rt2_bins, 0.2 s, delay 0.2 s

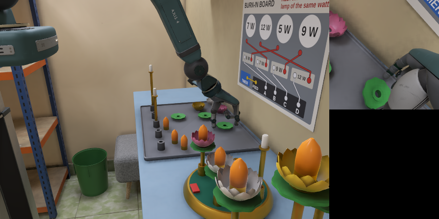R 689 33 823, 0 0 -100, 100 2 0, 45, tips 15 6 124, 15 88 126, 7 44 74. Base. Camera 371 -736 1193, 13 92 -36, 99 -15 -3

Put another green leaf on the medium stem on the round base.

0 128 128 128 128 128 128 157 128 129 128 128 127 128 128 128 128 128 128 128
